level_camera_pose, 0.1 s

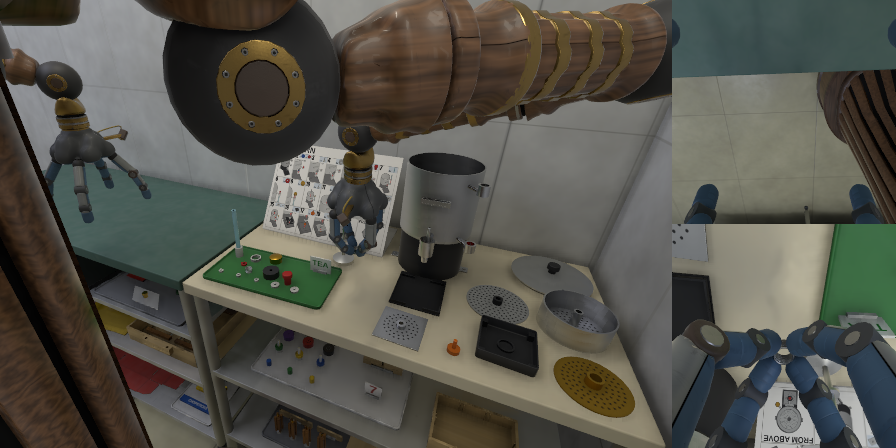R 59 421 687, 4 99 10, -46 -7 89, 14, tips 0 -17 178, 17 0 178, -1 16 178, -17 -1 178. L -612 359 804, 0 100 1, 94 0 34, 195, tips 0 110 179, 110 0 179, 0 -110 179, -110 0 179. Base. Camera 548, 1 46 89, 100 -2 0
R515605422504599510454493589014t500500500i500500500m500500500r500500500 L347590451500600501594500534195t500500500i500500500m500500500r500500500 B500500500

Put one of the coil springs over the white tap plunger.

R525598421506599512457492590000t500505497i491500495m500491495r509501495
